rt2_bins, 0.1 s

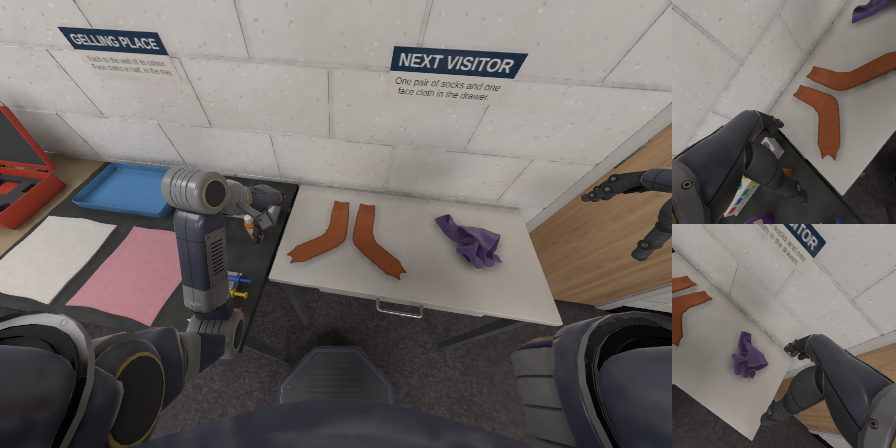R 327 -471 1146, 0 0 -100, 100 0 0, 96, tips 15 -12 123, 21 106 124, 4 106 125, -13 107 122, -28 104 102. L 434 160 991, -1 8 -100, -88 48 5, 96, tips 15 12 123, 21 -106 124, 4 -106 125, -13 -107 122, -28 -104 102. Base. Head 0 55. Camera 104 -1 1459, 57 0 -82, 0 -100 0

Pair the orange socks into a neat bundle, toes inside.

0 134 136 124 128 128 133 0 128 128 128 128 128 128 128 127 128 128 127 128 128 128 128 128 127 126 127 128 119 0 128 128 128 128 128 128 128 129 128 128 129 128 128 128 128 128 128 128 128 128
